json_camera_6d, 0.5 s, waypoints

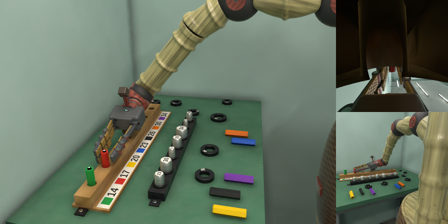R -155 104 781, -25 59 -77, 97 7 -25, 28. Camera 1268, -3 -92 -40
{"arm": {"position": [-0.155, 0.104, 0.781], "rotation": [0.090, 0.804, 0.587, 0.965, 0.075, -0.251], "gripper": 0.028}}

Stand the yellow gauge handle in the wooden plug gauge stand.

{"arm": {"position": [-0.150, 0.073, 0.781], "rotation": [0.090, 0.804, 0.588, 0.965, 0.075, -0.250], "gripper": 0.035}}
